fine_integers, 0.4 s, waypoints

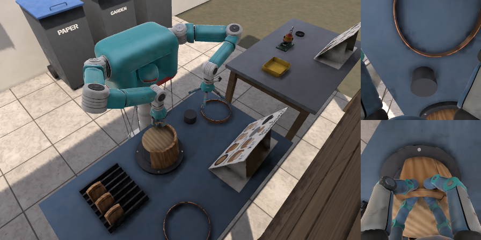R 342 -135 154, 0 1 -100, 100 3 0, 15, tips 0 -14 120, 15 0 121, 0 14 120, -14 0 120. L 354 217 125, 1 0 -100, 82 57 1, 126, tips 0 105 99, 104 0 100, 0 -104 100, -104 0 100. Base. Camera 972 -570 1067, -48 44 -76, 67 74 1
34224,-13526,15400,-21809,-22484,-37,1455,0,-1400,12020,1493,0,12086,0,1394,12018,-1404,0,11978,35372,21706,12538,14494,27792,59,12610,0,10491,9897,10392,0,10039,0,-10400,10027,-10401,0,10027,0,0,0

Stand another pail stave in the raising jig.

34405,-13824,15246,-21665,-22306,20,0,0,274,10960,-1407,0,9891,200,-907,10417,997,0,10352,35354,21642,12569,14371,27919,132,12610,0,10452,9901,10522,0,9912,0,-10583,9814,-10585,0,9812,20,-5,6
